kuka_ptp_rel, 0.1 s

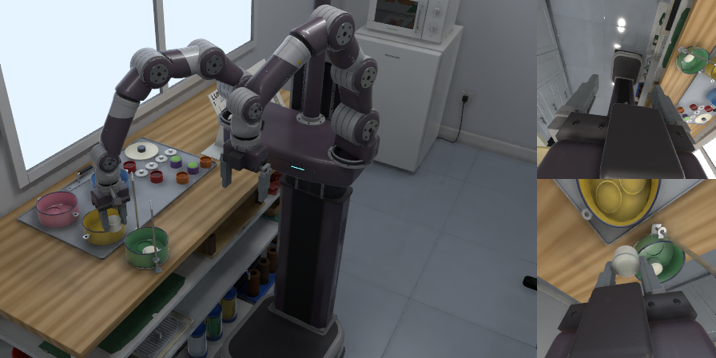R joints 23 46 29 78 0 28 88, 460 -358 127, 0 0 -100, -93 36 0, 44. L joints -21 12 13 100 0 55 21, 410 57 387, 0 0 -100, 0 -100 0, 94. Torso joints 882. Base. Camera 1352 652 1174, -72 -41 -56, -51 86 4

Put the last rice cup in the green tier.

R: PTP_REL {A1 -1.43, A2 -0.21, A3 0.95, A4 0.97, A5 -0.14, A6 -1.72, A7 5.01}
R: GRIP(36.6)
